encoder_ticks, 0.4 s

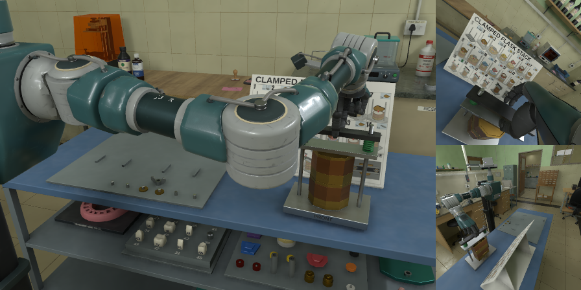R joints 102 108 -90 92 95 -62 -10, 387 -597 1076, 4 3 -100, 99 -11 4, 35, tips 15 22 124, 24 72 126, 7 72 125, -10 42 57, -22 41 51. Torso joints 726. Base. Camera -450 -585 1397, 86 29 -41, 31 -95 -2
3208,3278,1019,3100,3129,1337,1931,35,15,22,124,24,72,126,7,72,125,-10,42,57,-22,41,51,726,0,0,2048

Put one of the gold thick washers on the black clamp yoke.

3208,3278,1020,3101,3129,1337,1931,44,15,18,124,24,77,126,7,76,125,-10,40,64,-21,39,58,726,0,0,2048
